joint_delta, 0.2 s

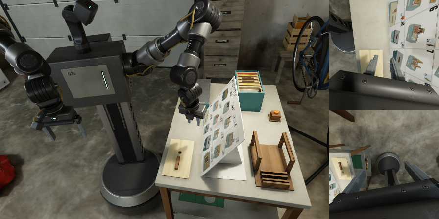R joints 149 -6 -133 101 -29 49 -158, 457 -10 310, 0 0 -100, 0 -100 0, 110. L joints -23 132 2 132 -57 19 115, 301 479 162, -22 10 -97, 48 87 -2, 34. Torso joints 726. Base. Camera 1011 381 846, -77 -3 -64, 4 99 -10

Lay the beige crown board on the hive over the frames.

R501500500499500502500500 L355529600460539482626500 B500500500
